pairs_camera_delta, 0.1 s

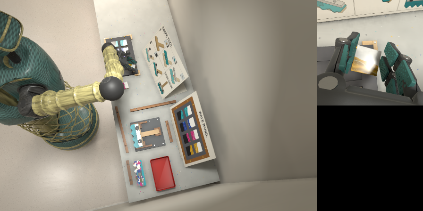R -184 -278 1687, 57 33 75, -10 94 -33, 49. Base. Camera 1601, 7 -33 -94

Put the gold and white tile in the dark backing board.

position x=-12 y=-14 z=+5 rotation rx=+0.9 ry=-3.2 rz=-7.8 grip=-9 | base forward=+0 left=+0 turn_left=+0.0
